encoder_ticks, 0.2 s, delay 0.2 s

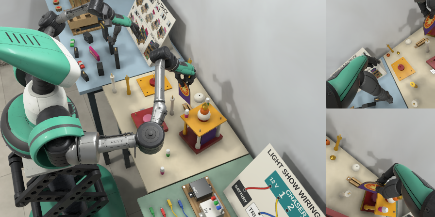R joints 96 21 -72 88 -131 94 -124, 600 -28 236, 3 -13 -99, 100 1 3, 0, tips 14 36 125, 24 49 125, 6 53 125, -10 40 58, -21 41 53. L joints 74 72 -31 127 76 -98 45, 442 271 301, 0 0 -100, -100 0 0, 96, tips 15 12 123, 21 -106 124, 4 -106 125, -13 -107 122, -28 -104 102. Torso joints 220. Base. Camera 126 -907 1265, 25 59 -77, 92 -39 0
3146,2282,1229,3049,560,3118,640,0,14,36,125,24,49,125,6,53,125,-10,40,58,-21,41,53,2890,2870,1692,3491,2917,936,2557,96,15,12,123,21,-106,124,4,-106,125,-13,-107,122,-28,-104,102,220,0,0,2048

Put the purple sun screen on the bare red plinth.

3182,2276,1142,3231,580,3227,795,0,17,49,121,22,48,124,6,49,123,-10,41,57,-21,41,51,2890,2871,1692,3491,2917,937,2557,96,15,12,123,21,-106,124,4,-106,125,-13,-107,122,-28,-104,102,219,0,0,2048
